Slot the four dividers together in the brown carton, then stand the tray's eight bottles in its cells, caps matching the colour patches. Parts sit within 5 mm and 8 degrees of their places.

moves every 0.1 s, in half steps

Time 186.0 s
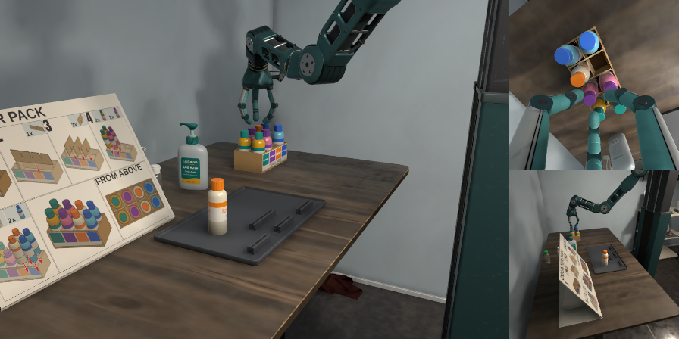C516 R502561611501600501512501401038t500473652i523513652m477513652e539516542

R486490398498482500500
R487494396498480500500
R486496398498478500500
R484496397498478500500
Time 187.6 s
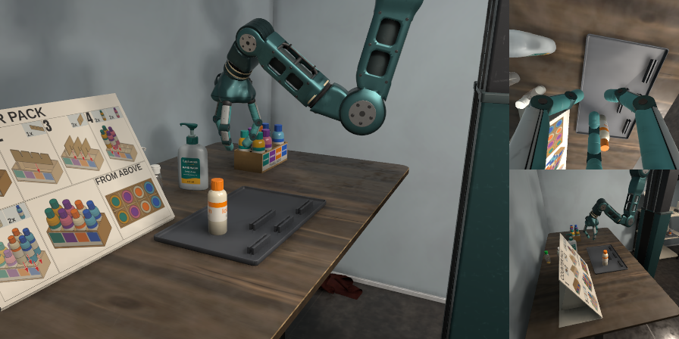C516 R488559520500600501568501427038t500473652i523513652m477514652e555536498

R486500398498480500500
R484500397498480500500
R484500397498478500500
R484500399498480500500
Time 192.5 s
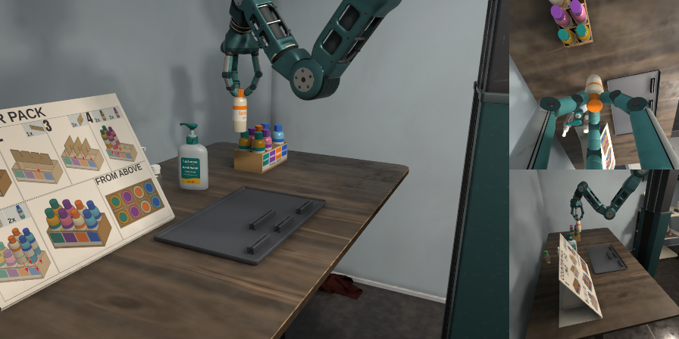C516 R490536571500600499536499407019t500483652i516509652m485509652e534523527

R538498602502520500500
R541500601502520500500
R543500599502520500500
R548498598500520500500
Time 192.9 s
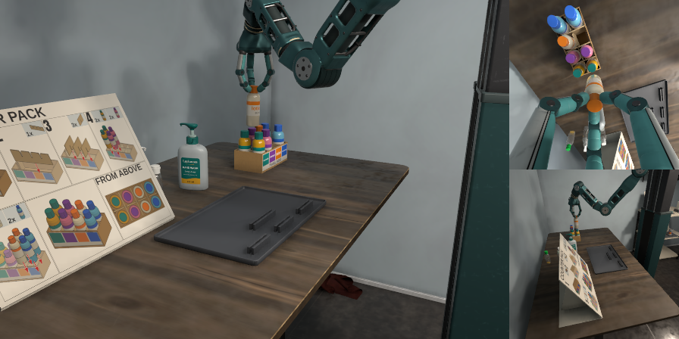C516 R499536594500600499521499402019t500483652i516509652m485509652e536517538

R551500595500518500500
R552504591502514499500
R545508575502510499500
R533512551
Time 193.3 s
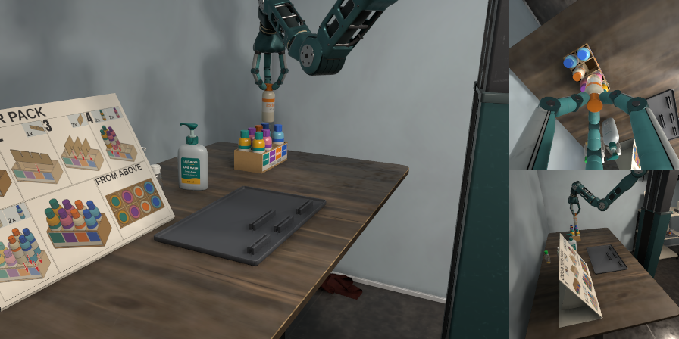C516 R511537616500600498508498400019t500483652i516509652m485509652e540511549

R518512529502502500500
R508506510
hold
hold
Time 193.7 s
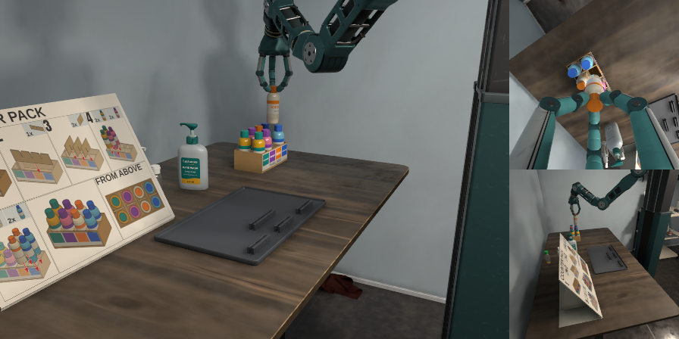C516 R514538620500600499507499400019t500483652i516509652m485509652e542511550

Ri487491493m513493493
Ri487491493
R500502500i487491493
R498514500500500498500i488491493
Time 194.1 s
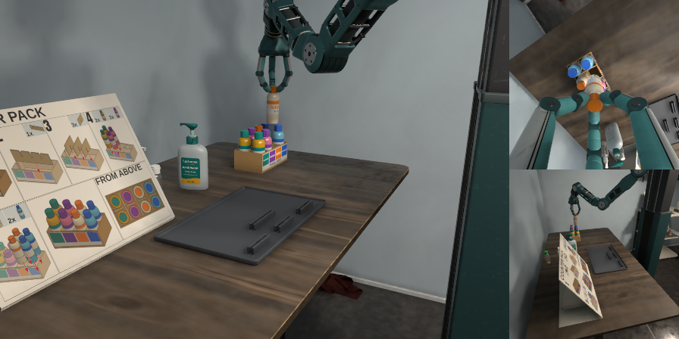C516 R514539620500600499507499400019t500483652i516509652m485509652e542511550

R497530497i488491493
R497550497502500499500i488491493
R498562500502500499500i488491493
R500558498i488491493
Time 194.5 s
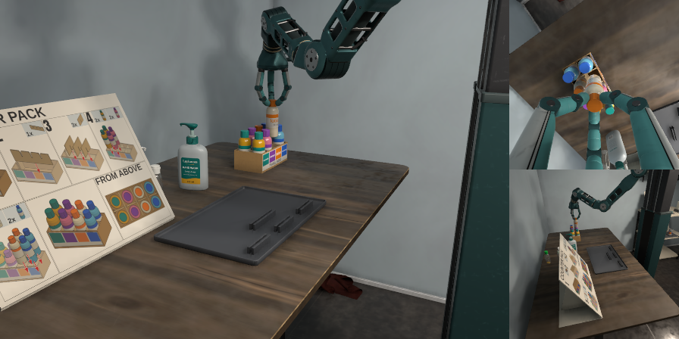C516 R513550619502600500507500400019t500483652i516509652m485509652e543514547

R500544500i488491493
R500536500i488491493
R500530500i488491493
R500540498i488491493
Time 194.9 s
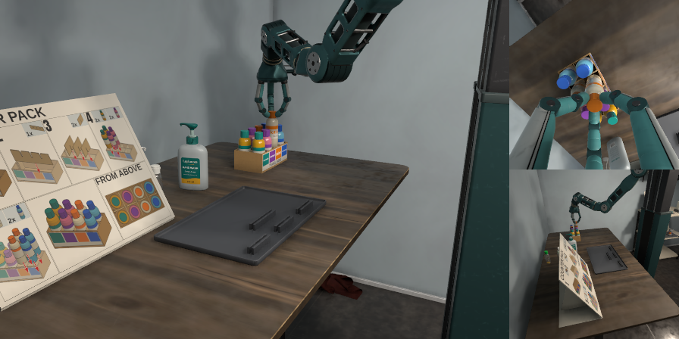C516 R513559619502600500507500400019t500483652i516509652m485509652e544516545

R500552500i488491493
R500554500i488491493
R500542500t500508497i490493495m510494495
R500524500t500503499i496497498m504498498
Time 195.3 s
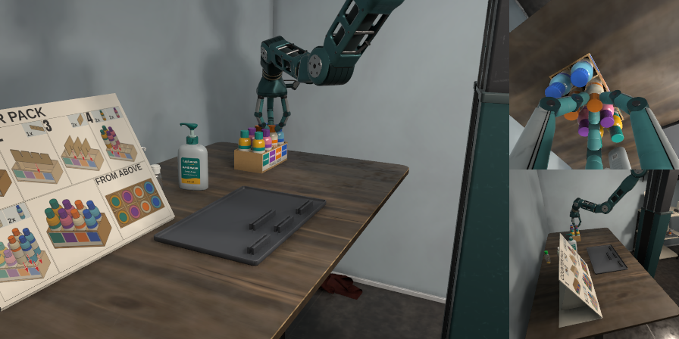C516 R513569619502600500507500400019t500482652i516509652m485509652e544517544

R500508500t500499500i501500500m499500500
hold
Rt500498500i501501500m499501500
Rt500498500i502501500m498501500
Rt500495500i504502500m496503500
hold
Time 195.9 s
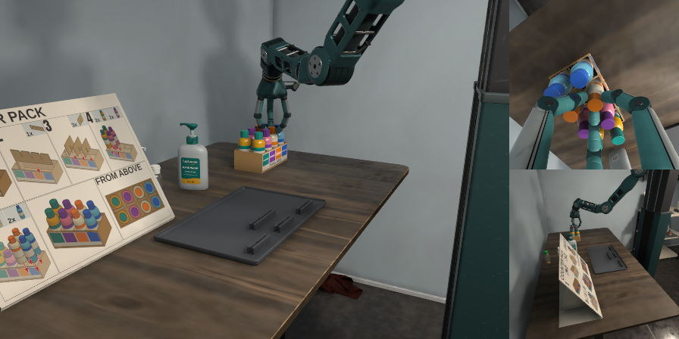C516 R513570619501600500507500400025t500479653i519511652m482510653e545517544

hold
R500484498
R500466498t500498500i502501500m498501500
R500446498t500492500i506504500m493504500
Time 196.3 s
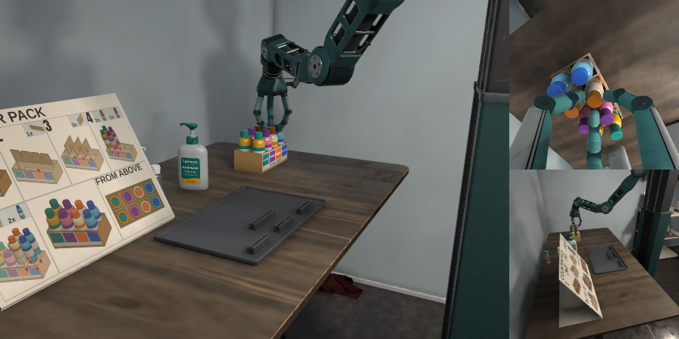C516 R513566619502600500507500400033t500475653i522513653m479512653e544517544

R503434497t500487500i511506500m489507500
R504436491t500484500i514508500m485509500
R506444485t500483500i515509500m485509500
R509454482
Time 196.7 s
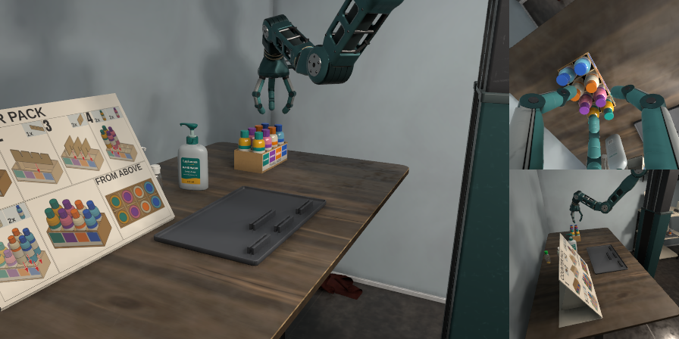C516 R514553617501600501507501400066t500458653i535520653m464521653e544517544

R512460476
R514464470
R515468467
R518474461
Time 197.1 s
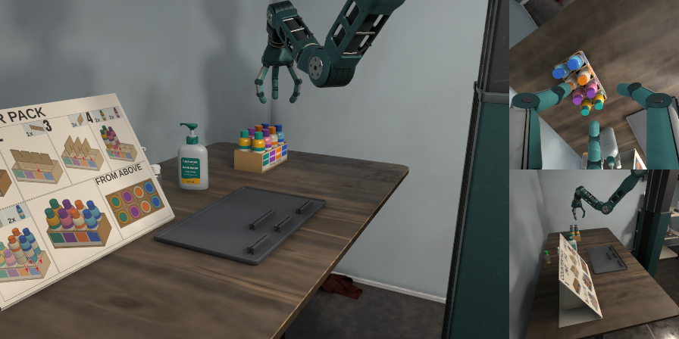C516 R517544611501600501507501400079t500452653i541524653m459524653e545519542

R521478456
R522482452
R522486454
R520492460
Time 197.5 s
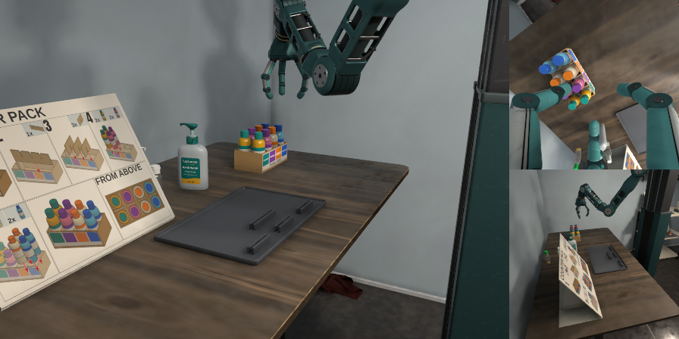C516 R522540601501600501507501400079t500452653i541524653m459524653e547523537

R516496469
R509498482
hold
hold
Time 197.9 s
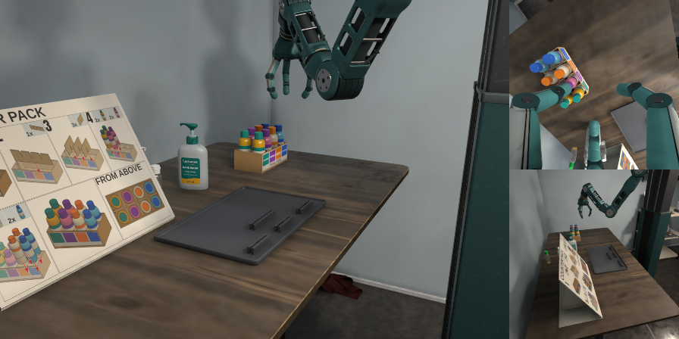C516 R524540597501600501507501400079t500452653i541524653m459524653e549525535

hold
hold
hold
hold
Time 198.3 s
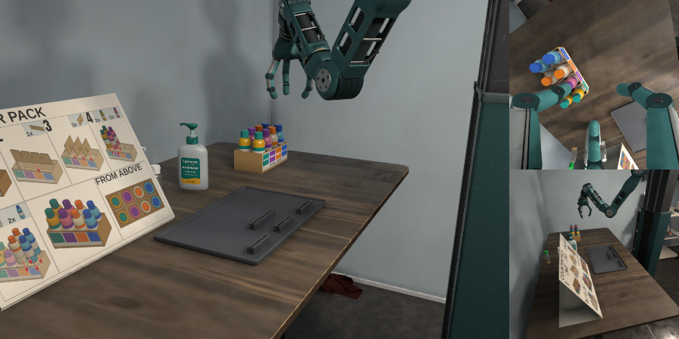C516 R524540597502600500507500400079t500452653i541524653m459524653e548525535

hold
hold
hold
hold
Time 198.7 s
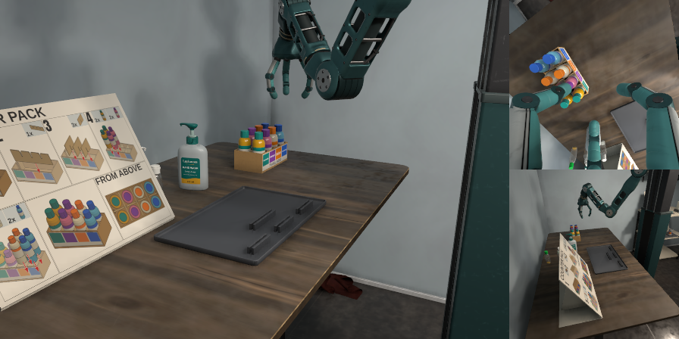C516 R524540597502600500507500400079t500452653i541524653m459524653e548525535

done
